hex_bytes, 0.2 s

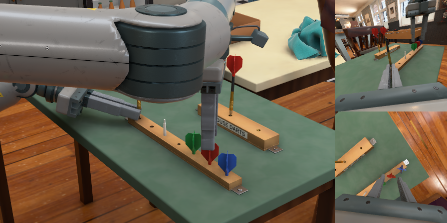R 70 504 922, 0 100 -1, -16 -1 -99, 46. L -85 550 1125, 95 26 -16, -16 -1 -99, 6. Base. Camera 1432, -1 44 90, 100 2 0

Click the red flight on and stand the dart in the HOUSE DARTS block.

8037F98D8800800800A38800800800800800800FFF800800800
